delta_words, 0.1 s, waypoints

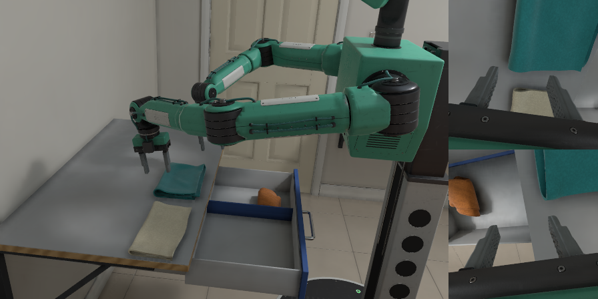R -17 621 1408, 18 98 -2, -98 18 12, 64. L -195 625 1216, 17 98 -2, 98 -17 -13, 64. Base. Camera 1523, 2 41 91, 100 -4 0

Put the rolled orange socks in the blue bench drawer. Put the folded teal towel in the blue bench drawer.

R left 33 up 2 near 3 tipright 3 L right 0 ccw 1 B499500500
